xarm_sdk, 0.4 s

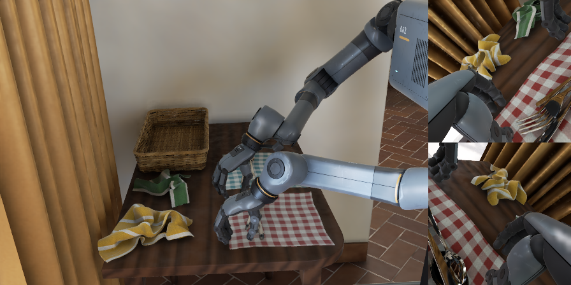R 585 -4 29, 0 0 -100, 97 25 0, 35, tips 17 21 123, 26 72 125, 6 72 124, -15 73 121. L 586 197 29, 1 -1 -100, -96 27 -1, 34, tips 16 -22 123, 26 -72 125, 6 -72 124, -15 -73 121. Base. Camera 646 1064 648, -1 -92 -40, -100 3 -4
right.set_servo_cartesian([584.7, -3.5, 29.4, 179.8, 0.1, 104.4])
right.set_gripper_position(306)
right.move_thumb(16.7, 21.2, 123.4)
right.move_index(25.8, 72.3, 124.8)
right.move_middle(5.6, 72.3, 124.2)
right.move_ring(-14.9, 72.7, 121.2)
left.set_servo_cartesian([586.3, 196.6, 28.5, -179.6, -0.2, -105.7])
left.set_gripper_position(304)
left.move_thumb(16.5, -21.6, 123.2)
left.move_index(25.9, -72.5, 124.6)
left.move_middle(5.6, -72.5, 124.4)
left.move_ring(-14.9, -72.9, 121.3)
base.move(0.0, 0.0, 0.0)

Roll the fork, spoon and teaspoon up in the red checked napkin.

right.set_servo_cartesian([583.7, -3.1, 27.6, 179.8, 0.1, 104.4])
right.set_gripper_position(303)
right.move_thumb(16.9, 21.7, 123.6)
right.move_index(25.8, 72.7, 125.0)
right.move_middle(5.6, 73.0, 124.4)
right.move_ring(-15.3, 72.3, 120.5)
left.set_servo_cartesian([586.3, 196.9, 26.2, -179.5, -0.2, -105.6])
left.set_gripper_position(306)
left.move_thumb(16.3, -21.6, 123.2)
left.move_index(25.7, -72.6, 124.5)
left.move_middle(5.6, -72.7, 124.4)
left.move_ring(-15.2, -72.7, 121.3)
